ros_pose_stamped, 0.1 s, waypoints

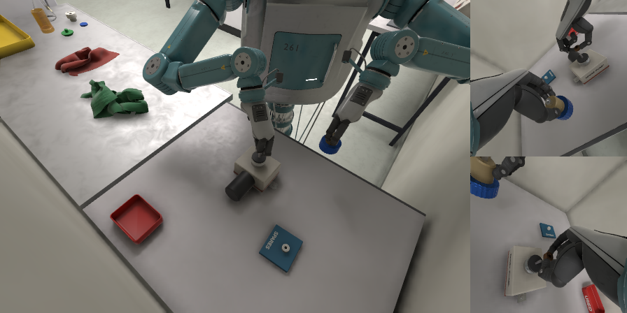R 443 -137 125, 0 0 -100, 96 27 1, 4, tips 18 33 106, 18 59 108, 6 45 63. L 424 57 175, 0 0 -100, -82 57 0, 25, tips 16 -26 124, 24 -66 126, 7 -67 125. Base. Camera 855 -209 622, -61 1 -79, -2 100 3
right_pose: {position: {x: 0.4435, y: -0.1368, z: 0.1249}, orientation: {x: 0.606, y: 0.796, z: 0.002, w: 0.001}}
right_gripper: {position: 0.0042}
right_thumb: {thumb_x: 0.0180, thumb_y: 0.0328, thumb_z: 0.1060}
right_index: {index_x: 0.0181, index_y: 0.0593, index_z: 0.1080}
right_middle: {middle_x: 0.0065, middle_y: 0.0447, middle_z: 0.0635}
left_pose: {position: {x: 0.4241, y: 0.0574, z: 0.1750}, orientation: {x: 0.464, y: -0.886, z: -0.002, w: 0.001}}
left_gripper: {position: 0.0251}
left_thumb: {thumb_x: 0.0157, thumb_y: -0.0263, thumb_z: 0.1245}
left_index: {index_x: 0.0242, index_y: -0.0662, index_z: 0.1257}
left_middle: {middle_x: 0.0067, middle_y: -0.0666, middle_z: 0.1251}
base: {forward: 0.0000, left: 0.0000, turn_left: 0.000}

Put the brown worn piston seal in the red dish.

right_pose: {position: {x: 0.4431, y: -0.1371, z: 0.1227}, orientation: {x: 0.612, y: 0.791, z: 0.002, w: 0.001}}
right_gripper: {position: 0.0000}
right_thumb: {thumb_x: 0.0188, thumb_y: 0.0425, thumb_z: 0.1012}
right_index: {index_x: 0.0201, index_y: 0.0500, index_z: 0.1036}
right_middle: {middle_x: 0.0065, middle_y: 0.0448, middle_z: 0.0635}
left_pose: {position: {x: 0.4239, y: 0.0567, z: 0.1750}, orientation: {x: 0.464, y: -0.886, z: -0.003, w: 0.003}}
left_gripper: {position: 0.0107}
left_thumb: {thumb_x: 0.0161, thumb_y: -0.0362, thumb_z: 0.1221}
left_index: {index_x: 0.0233, index_y: -0.0604, index_z: 0.1236}
left_middle: {middle_x: 0.0064, middle_y: -0.0630, middle_z: 0.1233}
base: {forward: 0.0001, left: 0.0002, turn_left: 0.001}
